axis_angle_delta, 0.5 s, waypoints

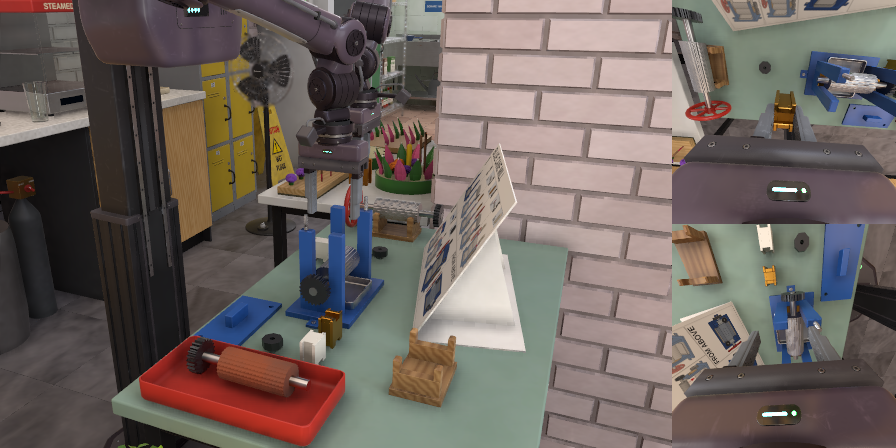R 440 -64 217, 0 0 -100, -100 -9 0, 70. L 377 176 236, 0 0 -100, 9 -100 0, 26. Base. Camera 908 -932 552, -44 83 -35, 88 47 0

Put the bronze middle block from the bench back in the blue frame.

right position: 3.0 -6.8 -11.2; rotation: 0.50 0.23 -0.84 0.5
left position: 2.6 -9.8 2.0; rotation: -0.34 -0.90 0.28 0.1; gripper: 0.0
base: 0.0 0.0 0.0
